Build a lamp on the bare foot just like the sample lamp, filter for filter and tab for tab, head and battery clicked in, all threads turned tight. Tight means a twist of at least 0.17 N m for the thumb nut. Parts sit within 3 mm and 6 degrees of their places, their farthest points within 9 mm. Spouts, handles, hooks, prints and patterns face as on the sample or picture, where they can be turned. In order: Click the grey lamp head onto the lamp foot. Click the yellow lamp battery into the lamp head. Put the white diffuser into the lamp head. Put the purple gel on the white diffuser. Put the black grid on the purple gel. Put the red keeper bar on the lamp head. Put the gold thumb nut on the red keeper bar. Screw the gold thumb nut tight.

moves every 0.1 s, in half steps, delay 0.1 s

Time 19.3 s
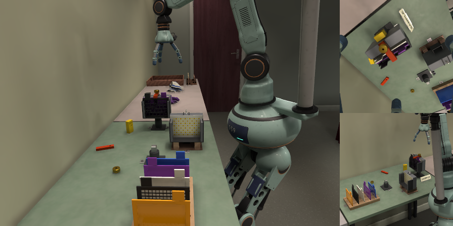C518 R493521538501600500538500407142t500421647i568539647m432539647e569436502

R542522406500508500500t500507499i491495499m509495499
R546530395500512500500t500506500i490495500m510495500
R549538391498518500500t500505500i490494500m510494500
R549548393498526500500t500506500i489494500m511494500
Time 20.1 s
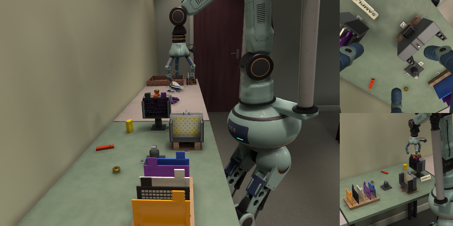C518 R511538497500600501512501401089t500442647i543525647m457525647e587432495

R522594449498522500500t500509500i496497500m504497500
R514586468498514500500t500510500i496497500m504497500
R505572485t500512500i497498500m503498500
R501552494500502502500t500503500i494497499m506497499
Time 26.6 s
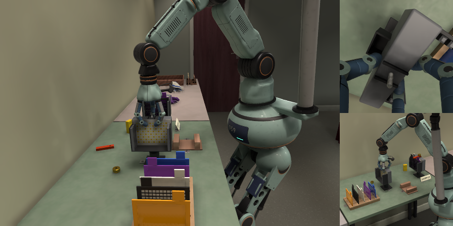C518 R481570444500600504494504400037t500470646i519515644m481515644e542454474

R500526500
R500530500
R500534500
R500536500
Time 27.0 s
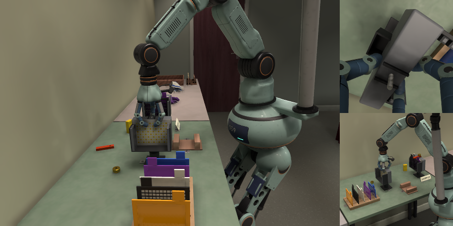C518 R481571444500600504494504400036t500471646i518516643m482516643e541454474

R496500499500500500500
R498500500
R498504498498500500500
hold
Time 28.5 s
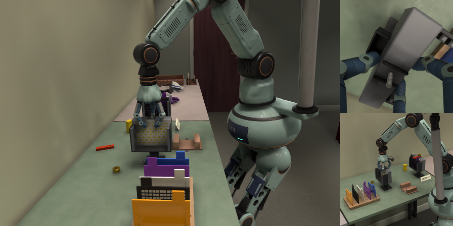C518 R481570444500600504494504400044t500465646i521519644m480519644e541454474

R499438508498504500500
R492420519496512501500
R478434553493534507500t500501500i504500501m496500501
R461466590490560512500i506500502m493500502
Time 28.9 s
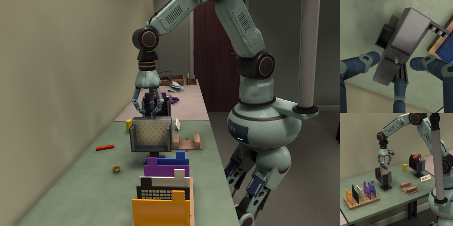C518 R479556447499600502486501401045t500465646i521519644m479519644e546449477

R450496613489574516500t500500501i507499502m492499502
R449514619490578519500i506499502m494499502
R449520617494580521500t500499500m496500501
R450520615498580524500t500499500i503500501
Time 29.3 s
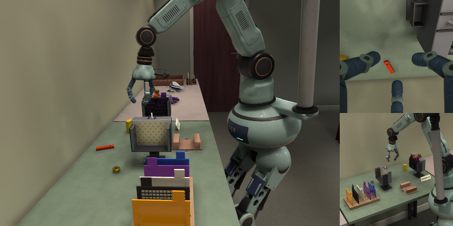C518 R469556471486599498437489423052t500465647i528518646m472518646e549446487

R449522617502580523500
R450522615504578523500m499500500
R446522614508578522500
R446522612512580521500
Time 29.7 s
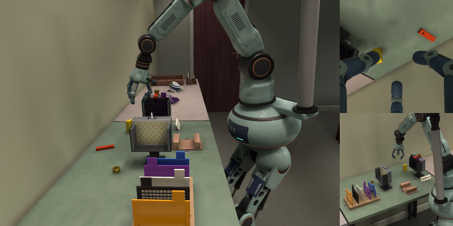C518 R458560497472595511407476472054t500465647i530518647m470518646e546447492

R447530608515578519500
R451540597515570517500
R464552573514550511500
R477562545509530506500
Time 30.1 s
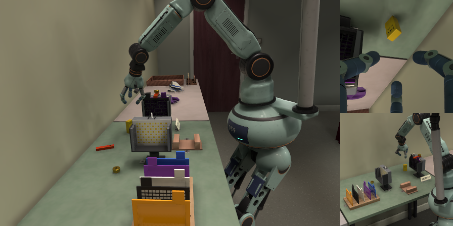C518 R447567520473590536409465520055t500465647i530518647m470518646e534455495

R488558520506514503500
R495540503504504503500
R500522498
hold
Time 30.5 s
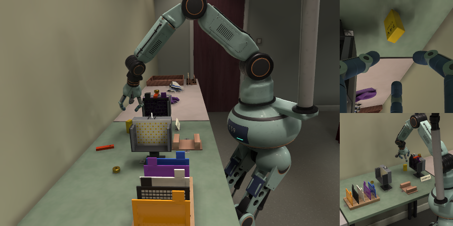C518 R445578524475588541412462528055t500465647i530518647m470518646e526463496

R500502500500500500500
hold
R500502500
R502510500e500508500
R504526501e502526500
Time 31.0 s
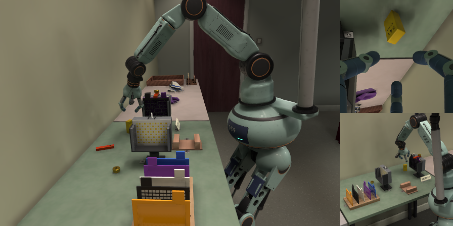C518 R445578524475588541412462528055t500465647i530518647m470518646e525464496

R504540501e504544499
R500542500e504550499
R498540500500500500500e502548498
R496534499e504542499
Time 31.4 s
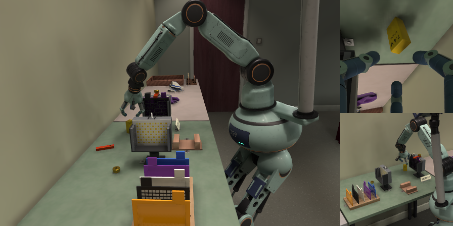C518 R446586524475588541412462528055t500465647i530518647m470518646e526472496

R496520499e504526499
hold
hold
hold
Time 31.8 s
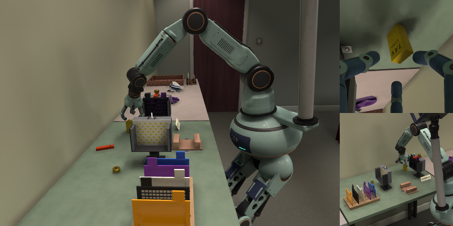C518 R445590524475588541412462528055t500465647i530518647m470518646e526478496

hold
hold
R500514500
R498530502
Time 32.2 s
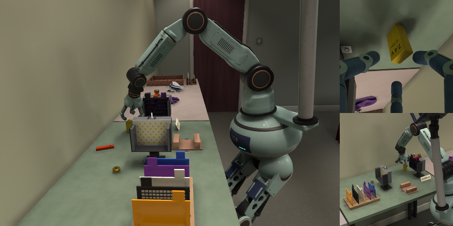C518 R445591524475588541412462528055t500465647i530518647m470518646e526478496

R498540502
R498540502500500502500
R500534500
R500524500
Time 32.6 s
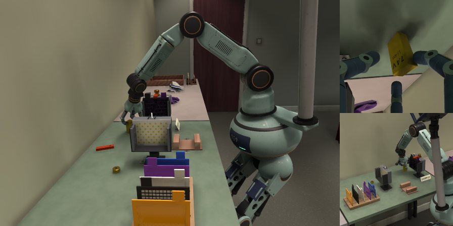C518 R445598524475588541412462528055t500465647i530518647m470518646e523482496

hold
hold
hold
hold
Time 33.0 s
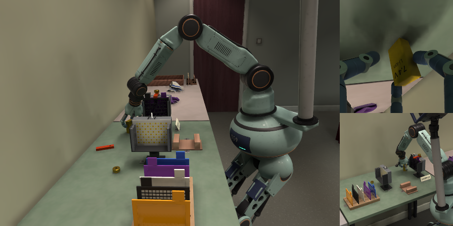C518 R445601524475588541412461528055t500465647i530518647m470518646e522484496

Rt500512500i489494500m509494500
hold
Rt500512500i489494500m510494500
Rt500501499i495497498m504498499
Rt500508495i483491491m517492492
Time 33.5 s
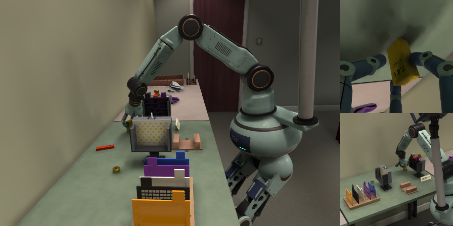C518 R445601524475587541412461528040t500476647i525514648m473514647e522484496

Rt500518489i470484481m530485482
Rt500525485i462481473m538481474
Rt500518489i463484475m537485476
Rt500510495m536489479
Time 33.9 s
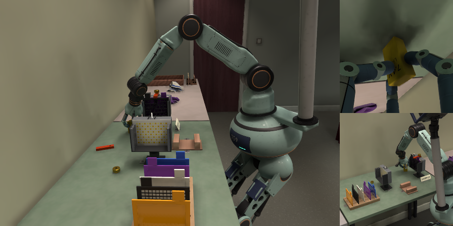C518 R445601524475587541412461528025t500490639i524507645m475505644e522483496

hold
R502492500t500509495m536490479
R502474500
R506446491500492500500
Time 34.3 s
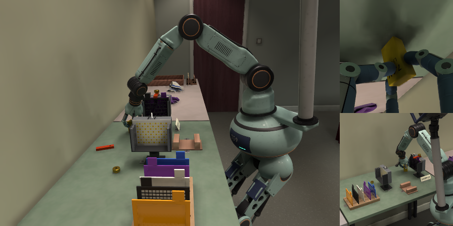C518 R445600524475588541412461528024t500490639i524506645m475505643e522483496

R515420474500478500500
R529412453500460498500
R544424429500440498500i463487475
R553440412500426500500
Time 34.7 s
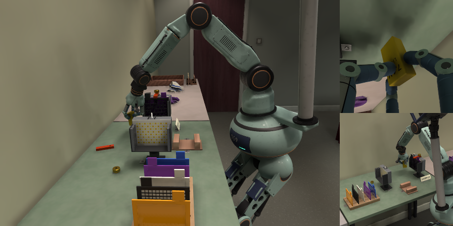C518 R448585519468588536409462513024t500490639i524506645m475505643e532471495

R556448407500420500500m536490479
R553456414500424498500i462488475
R542464427500436498500
R535468435498444500500
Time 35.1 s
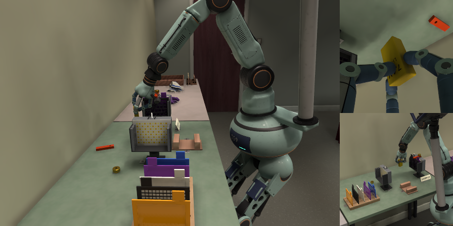C518 R459573499454588514416462462024t500490639i524506645m475505643e551458493

R534470437498446500500
R537470436500446498500
R537468434500444498500
R538464428498438498500m536491479
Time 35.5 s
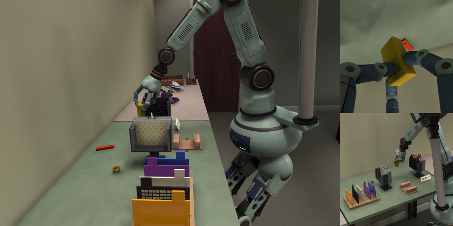C518 R467567485452588495438462431024t500490639i524506645m475505643e561452493

R544458417498428498500
R548458409498424500500
R547470411498426500500
R535496431498440500500
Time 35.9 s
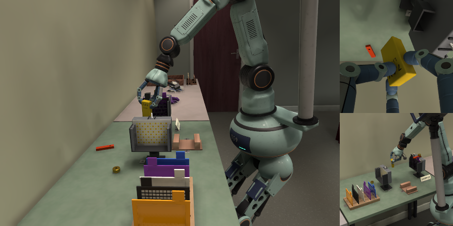C518 R476558467462588473479463410024t500491639i524506645m475505643e569449493

R520530461498466500500i462489475
R505546485500488498500
R501538496500496498500
R500524498
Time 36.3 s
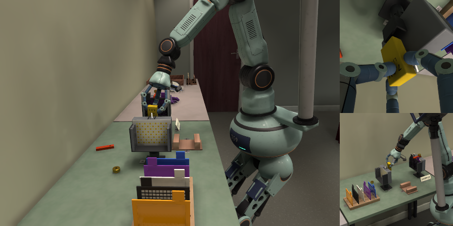C518 R482562457471588463505463407024t500491639i524506645m475505643e566451492

R502510500
Ri461489474
Rt500508495m537491479
hold
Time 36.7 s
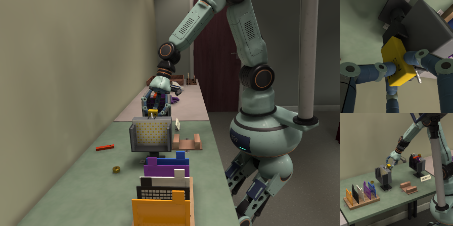C518 R482566457472588463505463407024t500491639i524506645m475505643e564452492

R498500500498500500500
R499500496496498499500
R499500494494496497500
R499500494493494495500
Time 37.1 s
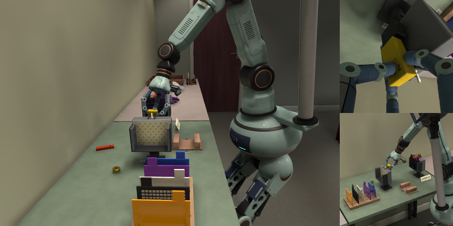C518 R482566456473588461506461408024t500491639i524506645m475505644e563452492

R499500496493494495500
R501502496493496497500
R501504496494498497500i461490474
R500508498496498497500t500508496
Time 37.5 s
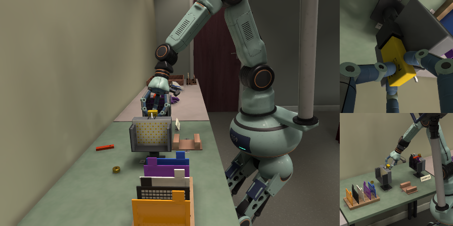C518 R482566455477587455508456411024t500491639i524506645m475505644e561453492

R500510498
R500510500
R500510500i460489474
R500512500
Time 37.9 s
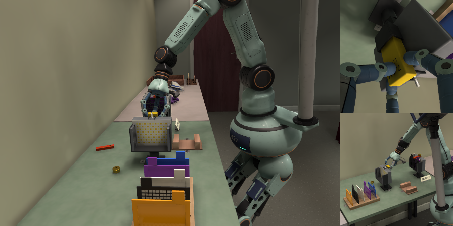C518 R482568455478586454508455411024t500491639i524506645m475505644e559454492

R500512500
R500510500
R498510500i460489473
R498514500t500507496
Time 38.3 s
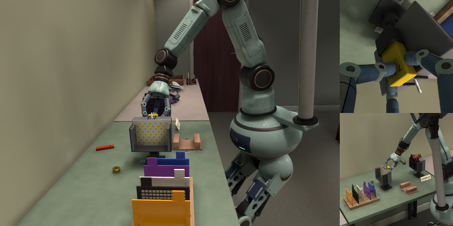C518 R482570455479586454508455411024t500491639i524507645m475505644e557454491

R498516500
R498516498
R498514500
R498518498
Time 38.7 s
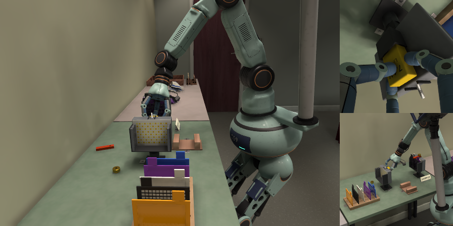C518 R482572455478586454508455411024t500491638i524507645m475505644e556455491

R498520498t500506497i461488474m538492479
R498524498t500508495i464485476m536488479
R498528498
R498522498m536489479
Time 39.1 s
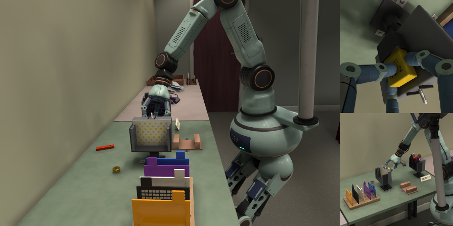C518 R482574455478586454508454411024t500491638i523508645m475505644e554456491

R498518498
R498520498
R496524497
R496528497
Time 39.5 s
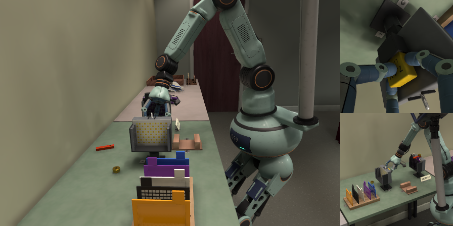C518 R482576455478586454508454411023t500492638i524508645m475505643e553456491

R496532497
R497536495
R496502497500500500500
R497500495502500498500t500506497
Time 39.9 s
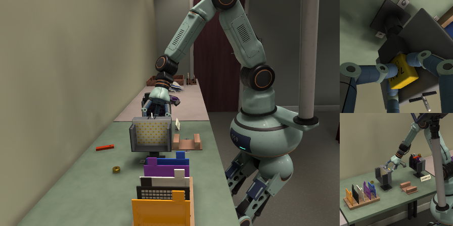C518 R482576455478585453509454412023t500493637i523509645m475507643e552457491

Rm535488480
hold
Rt500509495i464486477m534489481
hold
Rt500506496i472488484m527491487
R498506500t500502499i489496496m510497497
R500506502t500499500i501500500m499500500
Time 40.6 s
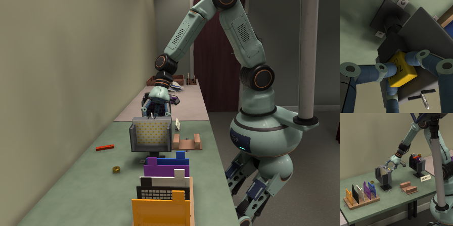C518 R482575455479586454509454411024t500492638i524508645m475505643e553456491

R499506506t500497500i502501500m498501500
R499502508i502501500
R500484510t500498501
R502460513502502498500
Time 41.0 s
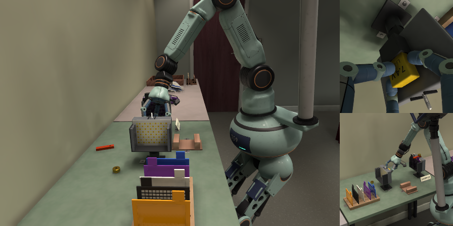C518 R482575456479586454508454411030t500489638i527510645m473507643e553456491

R504434511m501500500
R508422501504500499500m502499500
R518434457511500496500t500494503i498500500m502501501
R529454410518502491500t500488505i499503501m501505502
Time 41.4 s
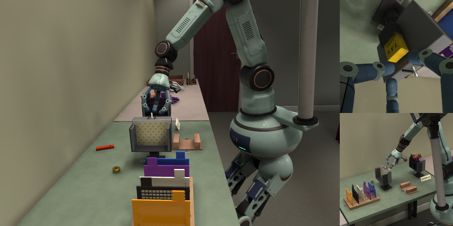C518 R483561457479588457507457410029t500489639i527510645m474506643e562452493

R532476384520504490500t500486506i499504501m500507502
R532490376520506490500t500489505i500504501m500506502
R532498374522506490500t500493503
R532498374522504490500t500496502m499502501
